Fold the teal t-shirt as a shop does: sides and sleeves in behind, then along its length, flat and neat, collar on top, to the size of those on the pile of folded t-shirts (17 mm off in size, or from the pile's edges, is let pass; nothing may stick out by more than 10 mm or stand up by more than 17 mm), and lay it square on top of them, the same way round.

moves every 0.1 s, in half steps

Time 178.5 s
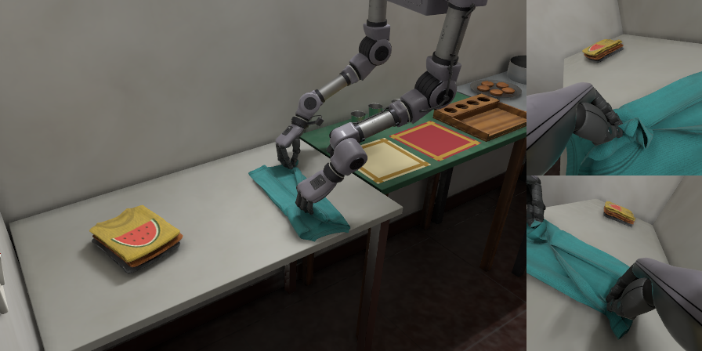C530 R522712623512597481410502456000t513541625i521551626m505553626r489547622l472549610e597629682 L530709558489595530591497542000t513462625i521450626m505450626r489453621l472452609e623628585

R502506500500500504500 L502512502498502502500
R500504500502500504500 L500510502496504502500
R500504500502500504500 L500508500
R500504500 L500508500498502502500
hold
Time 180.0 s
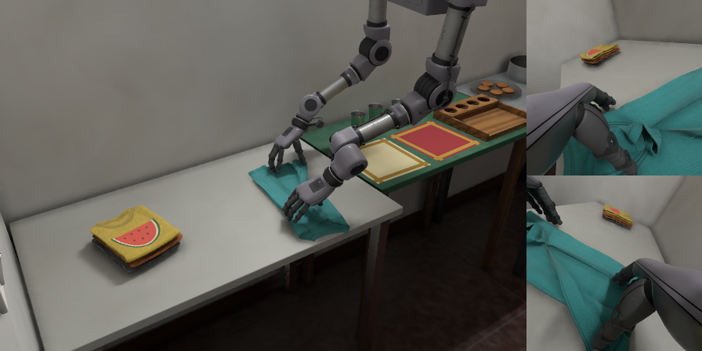C530 R520713622508598480410498456096t515489623i526603625m505604626r484605622l461598605e597629682 L529711557486595528593503537096t515512623i526396625m505396626r484395622l461399604e622628583

R494498498 L494498498500504502500
R494500496500500504500i500501500r500501500 L496500496500504502500i500498499
R494498496 L496498496498502502500
R496498498498500502500 L496498498498502502500
R494498498498500502500 L496498500500502502500
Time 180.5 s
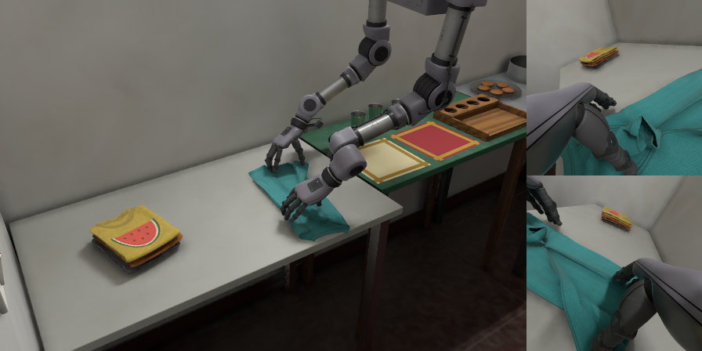C530 R518712622505598479411495456096t515488622i526605624m505606626r484606622l460603603e597629681 L527711557485595528594505534096t515513623i526399626m505394625r484394622l460398603e622628582

Rt500500501 L496500496500504502500
R494498496498500502500 L494498494500504504500
R496498498498500502500 L494498496
R496498498 L494498498500502502500
R496498498500500502500 L494498498500504502500
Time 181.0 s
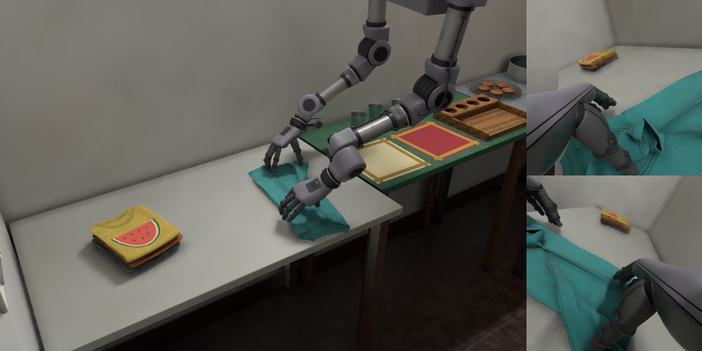C530 R517712621504598479411494456096t515488623i526605624m505606626r484606622l460603603e596629681 L526710556483594529595507531096t515513623i525399626m505394625r484394622l460398603e621628580

R494498496 L494498498
R494500496498500502500 L496498498500502502500
R494500498498500502500 L496498498498502502500
R496498498 L496498496498504502500
R494494498 L494498498
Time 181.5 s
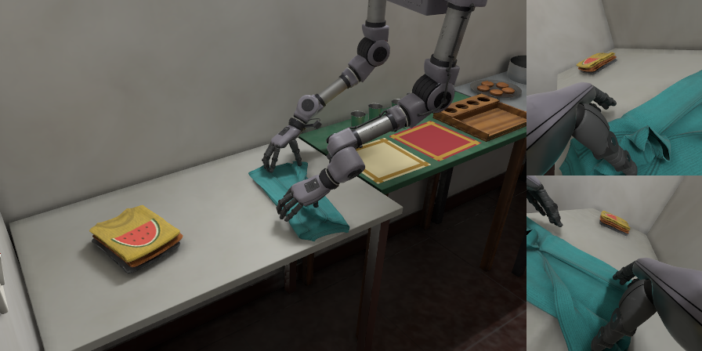C530 R516711621502597478411492456096t515488623i526605624m505606626r484606622l460603603e596629680 L524710556482594528595509529096t515513623i525399626m505394625r484394622l460398603e620628579

R494494496 L494496498502502500500
R496494498 L496494498502502500500
R498492500 L498490498500504500500
R500490500 L500490498500504500500
R500490502 L500490500
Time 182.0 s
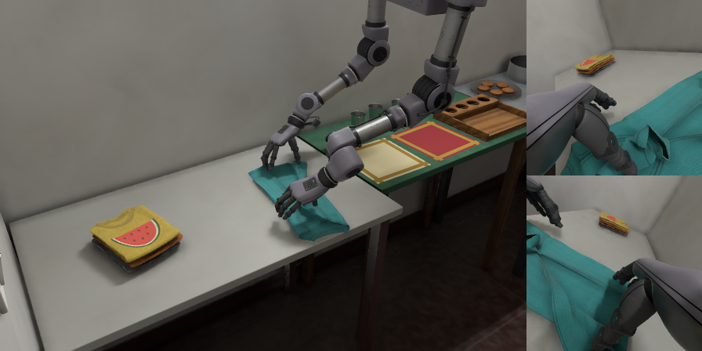C530 R515709620502597478411492456096t515488623i526605624m505606626r484606622l460603603e596629680 L524708555483594529596509526096t515513623i525399626m505394625r484394622l460398603e620628578

R500490500 L500490500500502500500
R500490500 L500490500500504500500
R502488500 L500490500
R502488500 L500486498502502502500
R500488500 L502486500502502500500
